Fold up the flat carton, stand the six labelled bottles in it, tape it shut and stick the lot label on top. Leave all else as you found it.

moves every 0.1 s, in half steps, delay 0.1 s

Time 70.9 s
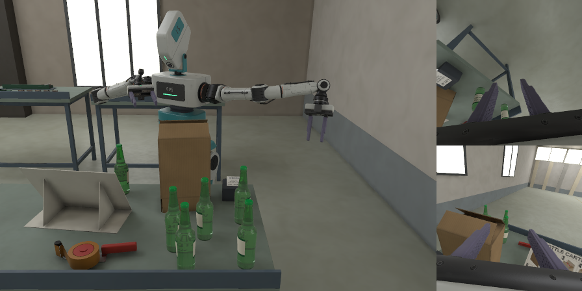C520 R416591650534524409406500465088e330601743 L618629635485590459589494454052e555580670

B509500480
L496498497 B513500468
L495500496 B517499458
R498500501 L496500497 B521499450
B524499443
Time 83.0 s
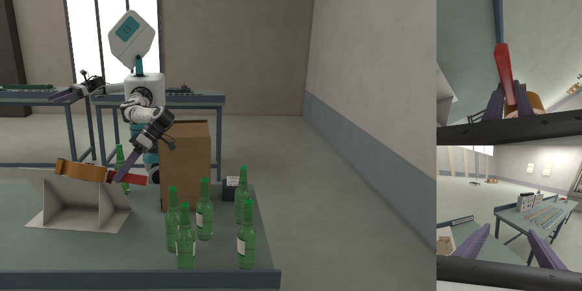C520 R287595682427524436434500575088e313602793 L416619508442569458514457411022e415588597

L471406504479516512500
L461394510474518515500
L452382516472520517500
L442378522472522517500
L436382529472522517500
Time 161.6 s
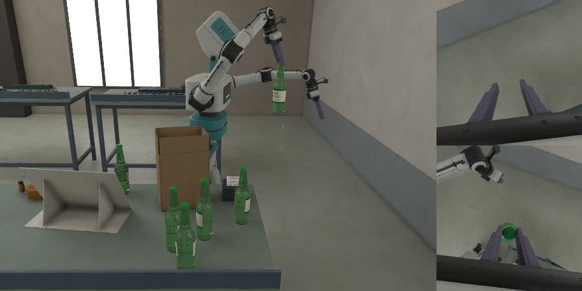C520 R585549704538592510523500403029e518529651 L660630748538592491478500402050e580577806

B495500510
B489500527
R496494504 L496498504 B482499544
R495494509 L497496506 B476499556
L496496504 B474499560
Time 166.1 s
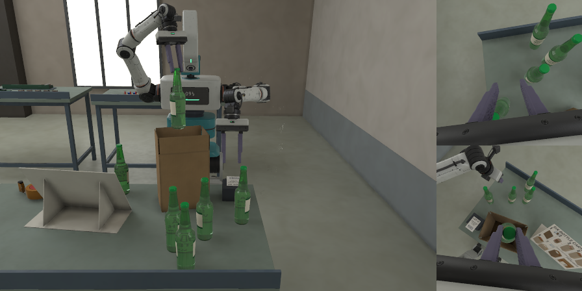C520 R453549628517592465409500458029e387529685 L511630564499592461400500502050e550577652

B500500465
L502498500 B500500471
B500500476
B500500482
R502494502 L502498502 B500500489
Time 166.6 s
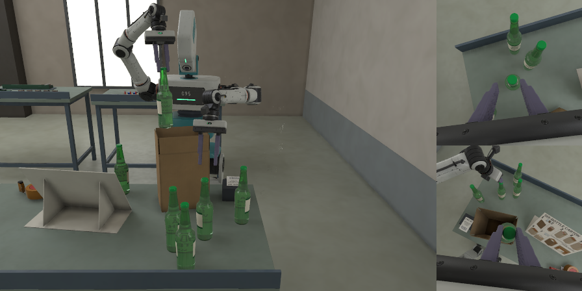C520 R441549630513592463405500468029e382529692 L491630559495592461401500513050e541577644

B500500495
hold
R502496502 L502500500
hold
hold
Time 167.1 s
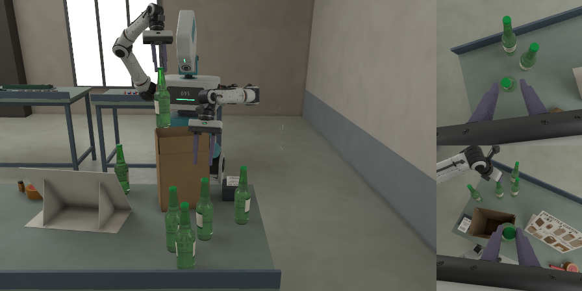C520 R439549631512592463405500470029e382529694 L488630559494592461401500515050e540577642

R512496505500496500500 L510508505
R524504507500494500500 L519520509
R520536507 L516544497
R508568504498498500500 L503564484
R496582500e457522492 L493562480
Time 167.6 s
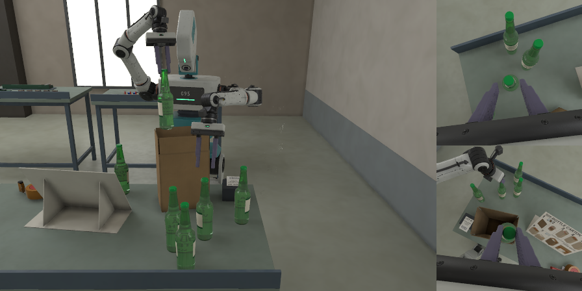C520 R443553632513592463405500468029e381530693 L491635559494592461401500515050e543579643

R496584502e465522492 L495548482
R500586504e469522490 L499530488
R500588504e471524490 L502516494
R496592504e475524487 L500508498
R494594504e477526487
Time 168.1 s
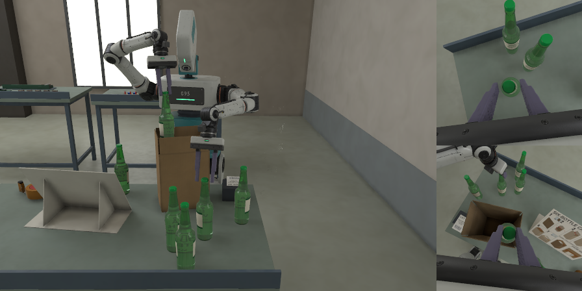C520 R443581631513592462406500467029e368538690 L490647555494592462401500515050e539585641

R494590506e479526487
R492588506e481526489
R490586507e483524489
R490584507e487524487
R492582506e491524484
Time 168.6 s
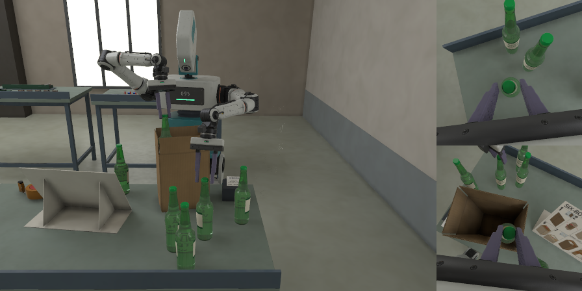C520 R441605632513592462406500467029e363545687 L490647555494592462401500515050e539585641

R496582504e497526482
R498580504e501526480
R498580504e503526478
R496578504e505526478
R496574504e505526480
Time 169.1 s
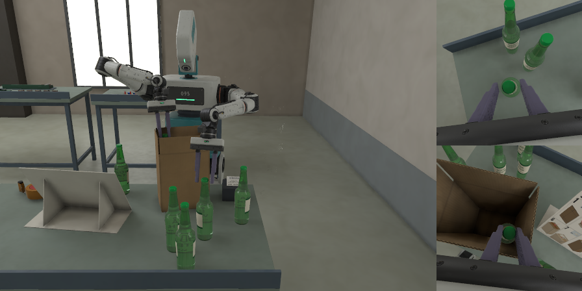C520 R440630633513592462406500467029e361552682 L490647555494592462401500515050e539585641

R498554504e505522484
R498534502e507516488
R500518502e504506494
R500510504e504504496
R500502502e502502498
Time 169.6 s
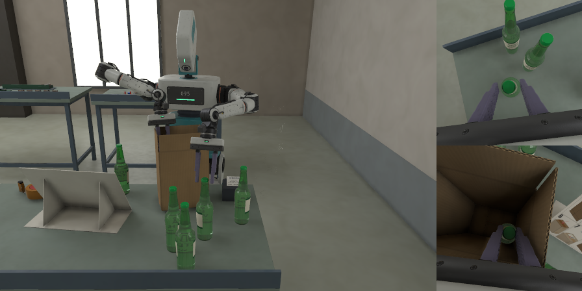C520 R440645633513592463406500467029e363558677 L490647555494592461401500515050e539585641

hold
hold
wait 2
R500496500
hold
hold
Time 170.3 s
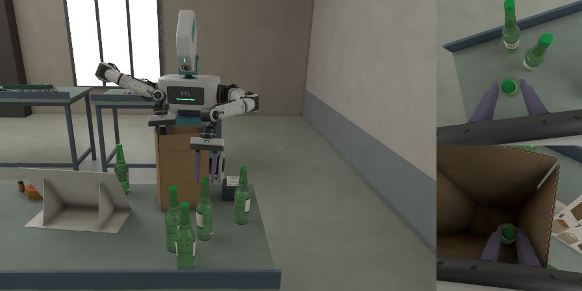C520 R440645633513592463406500467029e363558677 L490647555494592462401500515050e539585641

hold
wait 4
R500500500500500500510 L500500500500500500460
R500500500500500500509 L500500500500500500460
L500500500500500500460
L500500500500500500460
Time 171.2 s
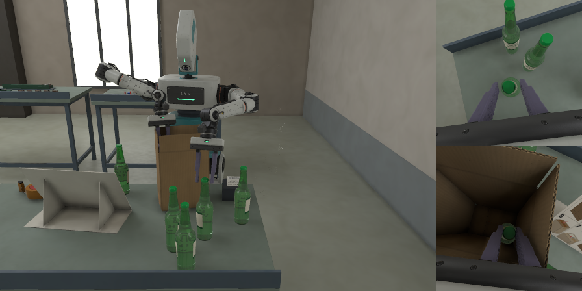C520 R440645633513592463405500467029e363558677 L490647555494592462401500515044e539585641

L498500500500500500471
hold
R500496502 L498496500
R500478502 L500480502
R500454502 L500458502
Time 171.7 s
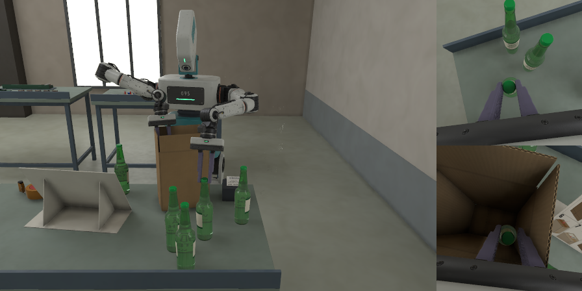C520 R440644633513592463405500467038e363558677 L490647555494592462401500515029e539585641

R498420502 L498422502498502500500
R498396502e494460532 L493396512496504500500
R498386502e498458534 L488384535496506500500
R492390504500506500500e498462532 L483384553498508502500
R467410514500526500500e492464539 L481386559500508502500
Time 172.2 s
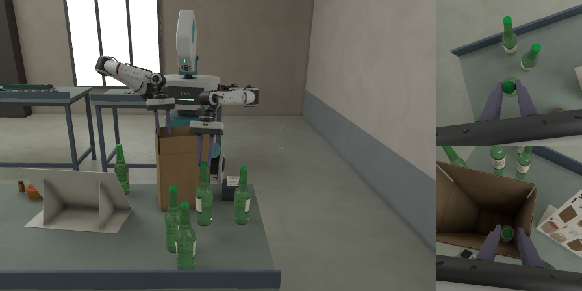C520 R439622633513592463405500467038e361549684 L489628558494592462402501518029e540577642

R435438524500544500500e483468547 L483384559498508500500
R410482533500552500500e467484552 L485382557498508500500
R398520538500554500500e457500549 L487380557498506502500
R396542540500552500500e453514545 L489382555498506502500
R398548540500548502500e452520543 L489382555498508500500
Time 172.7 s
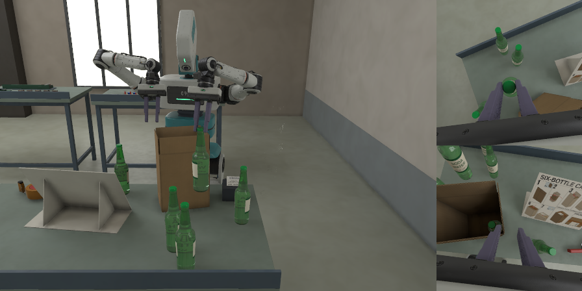C520 R421611640498592461400501505038e354544697 L485597574490592463403500525029e542562647

R400550540502546502500e454526541 L491384557498508500500
R400550540502544500500e454532541 L490384561498506500500
R402550540500544500500e452538543 L490388565498506500500
R406546540500542502500e458542540 L490392573496508500500
R426534532500532502500e468536534 L489404583496508502500e499444546
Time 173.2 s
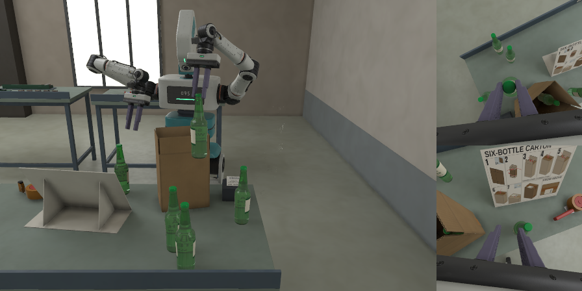C520 R393624651482592465412501548038e340552710 L482566591488593464405500531029e538547654

R451520521500522502500 L488418595498508502500e511438559
R477508511 L484448609498510500500e528446562
R494502504 L483476613498508500500e537466552
L485490593500506500500e528482536
L490492563500506500500
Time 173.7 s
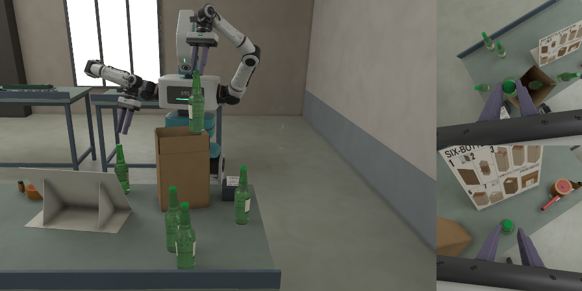C520 R382630656476592469422500562038e335558716 L478549621484592464408500540029e543533670

L494494530
L498494508
hold
hold
R498514498500502500512 L500514502498498500500
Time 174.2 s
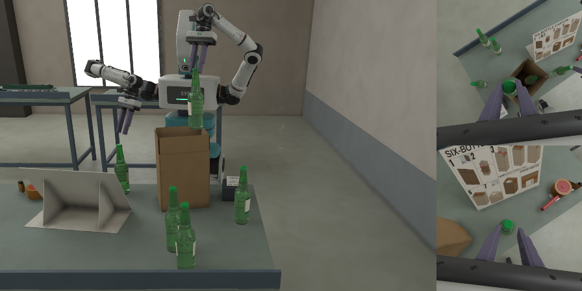C520 R382630656475592469422500562038e335558716 L477549626484592465409500542029e544532671

R494530492 L500538502498494500500
R491550484 L502562502500492500500
R491562481e491538479 L502578502502490500500e531524490
R489556483 L500590504502488500500e528522492
R489542487 L500592504502484498500e523522491
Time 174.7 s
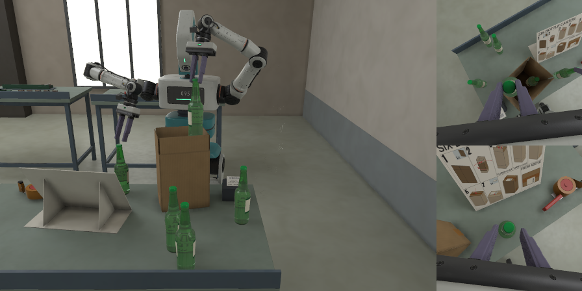C520 R380640653475592470422500563050e334563712 L477563626485592463407499536029e551537669

R494528492 L504594504502480498500e515520487
R496516496e494520496 L506596502502478498500e511520487
R498506498 L506598500500476500500e507518488
L506594500500476500500e503518486
L510592499502476498500e499518482
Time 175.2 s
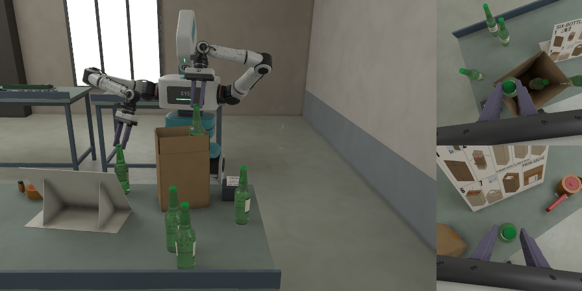C520 R378647650475592470422500563050e333568710 L478591626493592461402500518029e556543665

L512590497502478498500e495518482
L508588498502484500500e495520480
L504586500500490500500e495522478
L504586502500492500500e491526477
L504586502502492498500e487526475
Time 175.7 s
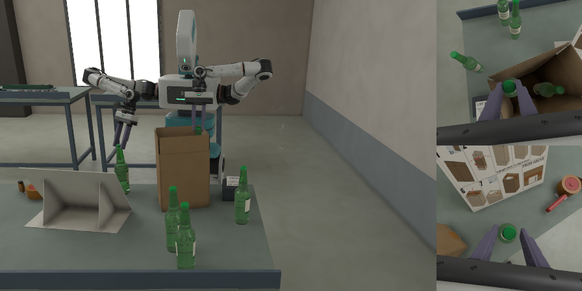C520 R378647650475592470422500563050e333568710 L480618625499592460400499500029e555550660

L504584502502494498500e485526475
L502578502500494500500e485526477
L502560502500496500500e489522483
L502538502e491516488
L500522502e494510492
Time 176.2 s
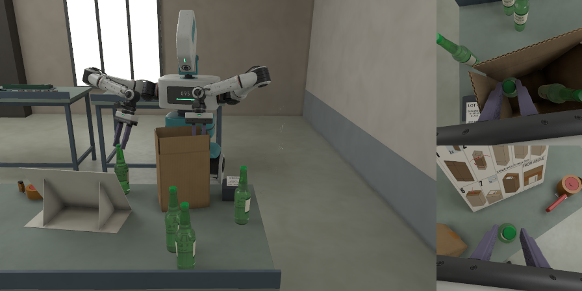C520 R378647651475592470422500563050e333568710 L481641625502592460400499494029e552557653

L500512504e498506496
L500502502e498502498
L500496502e500496502
hold
hold
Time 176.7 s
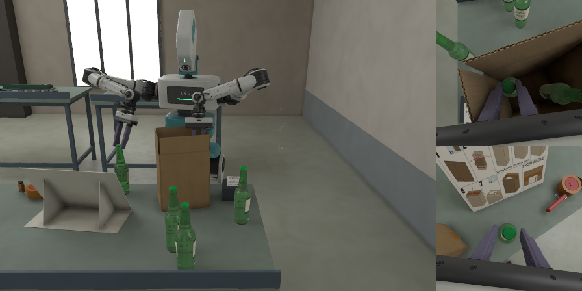C520 R378647651475592470422500563050e333568710 L481645625502592461400500494029e550559652

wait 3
L502494502
hold
hold
L500494502
hold
R500500502500500500460 L500498502500500500510
R500500502500500500460 L500498500500500500509
R500500500500500500460
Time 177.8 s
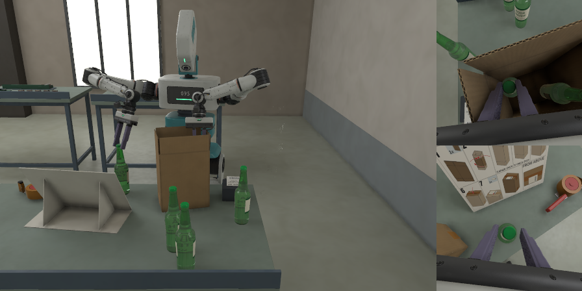C520 R378647651475592470422500563050e333568710 L481645625502592461400500494029e551559652

L500498502
R500500500500500500460
R500500502500500500471
hold
hold
R500490500 L502490502
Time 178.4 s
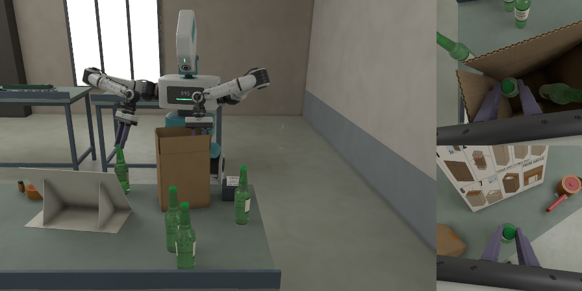C520 R378647651475592469422500563029e333568710 L481645625502592461400500494038e551559652

R502474500 L502468502
R504444498500498500500 L502436502
R508416496498494500500 L502408502
R519394487496490500500 L502390500e512456533
R537384474496486500500 L500386500e506456534
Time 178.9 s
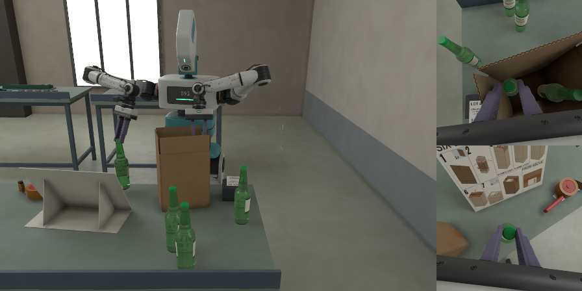C520 R379637650476593471421499561029e333565712 L481632625502592461400500494038e553554656

R552384465498482500500 L516398491e516472531
R556388459498480500500 L543422473e536494528
R555388455498480500500 L568458456500502500500e553516523
R553386455498478500500 L583502447e563536518
R554386457496476500500 L589534443e563548518
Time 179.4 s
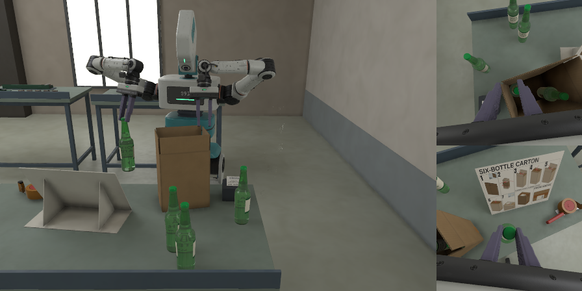C520 R391607641481593467412499547029e343551706 L489608620502592461400500495038e561549664

R552388457496474498500 L589544441498502500500e557552519
R552388457496472498500 L587548443e551550519
R552388457498470500500 L587550445
R558388459498468500500e565464474 L585552447500502498500
R562390460496466498500e571464476 L585550445
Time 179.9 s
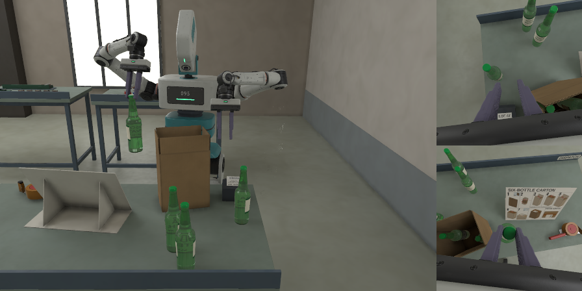C520 R407574628492593463402499520029e361538697 L516621602501592461400500497038e579566670

R570394464496464498500e577470473 L577540451
R580404467496460500500e588474469 L558528465498500500500
R599426476496458498500e592480471 L535516478
R615458487496460498500e585490475 L514504491
R608480494498468498500e575496480
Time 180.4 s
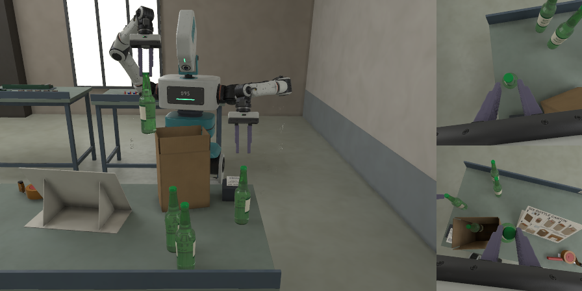C520 R427552619505592462401500486029e381532690 L531630592501592461400500498038e583571672

R584488497498478500500e563498486
R550490497498488500500e542498494
R518492499e518498501
Re504498502
R498494502500500500500
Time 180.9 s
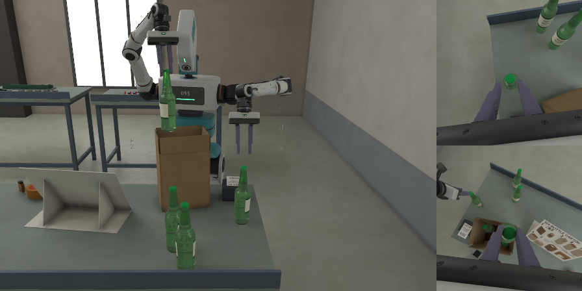C520 R447549618513592463405500468029e395531686 L531630592501592461400500498038e583571672

hold
hold
R498514502498500500500 L500514496500502500512
R498536502 L499530490
R498562502e451516493 L499550482500500500500
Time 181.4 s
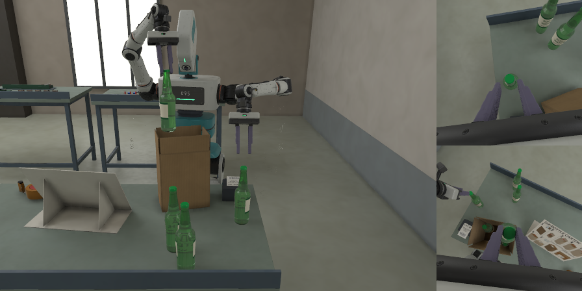C520 R447551618512592463405500468029e394532686 L531631591501592461400500498038e582571672

R500580502e449522491 L501560478
R500590502e451526489 L501556480
R500590502e459526488 L501542484
R500594502e463528488 L501528490
R498598500e467530486 L500516494
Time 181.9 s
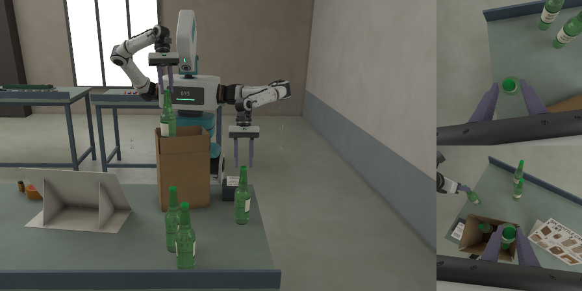C520 R447574618513592462405500468029e380538683 L531645586501592461400500498050e580575668

R496598498e471532484 L500506498
R496594496e477532483
R496592494e483532485
R494590494e485532485
R496588496e487530485
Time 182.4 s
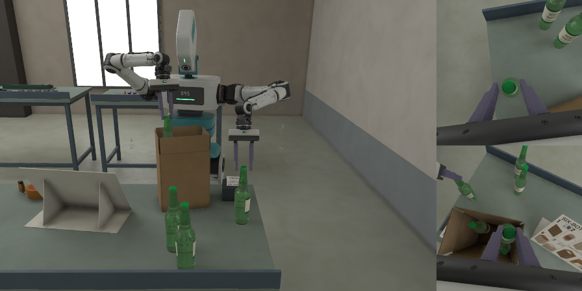C520 R446605616513592463405500468029e371549678 L531647585501592461400500498050e580576667

R498586498e493530482
R498586500e495530482
R498586500e499532482
R498584500e499532484
R498578500e501532484
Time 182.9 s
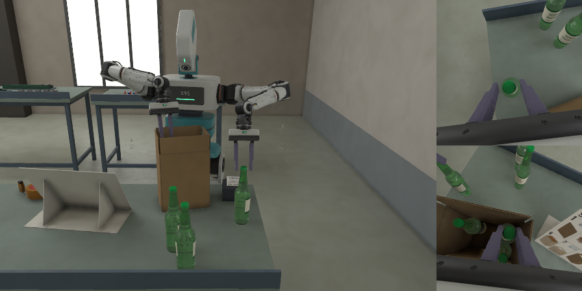C520 R445628615512592463405500468029e370557673 L531647585501592461400500498050e580576667

R498560500e501522488
R500538502e502514492
R500520502e502510494
R500510504e502508496
R500504502e500502500
